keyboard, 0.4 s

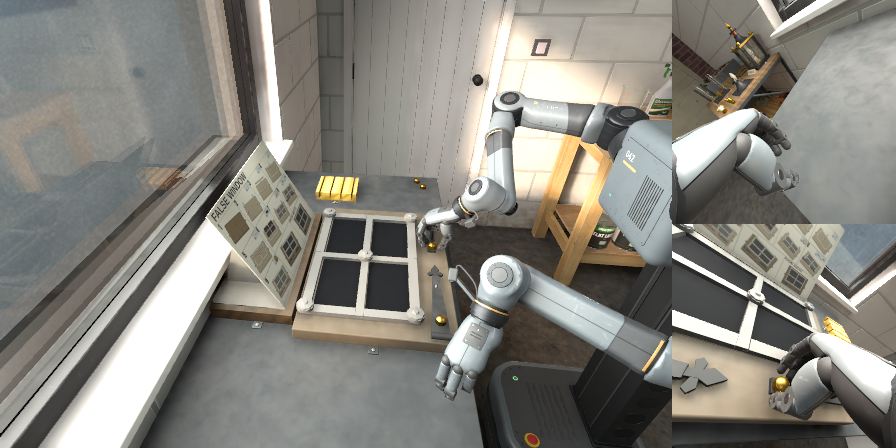R 275 693 895, -1 100 1, -87 -1 50, 30, tips 18 23 124, 26 70 125, 6 69 125, -13 40 66. L 216 663 438, -1 100 0, 61 0 79, 32, tips 16 -23 124, 26 -71 125, 6 -71 124, -13 -40 66. Base. Camera 718, -1 57 82, 100 1 0

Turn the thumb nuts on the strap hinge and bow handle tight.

R> d1 r1 q33 x1 thumb 2 6 0 index 0 -1 0 L> d1 x1
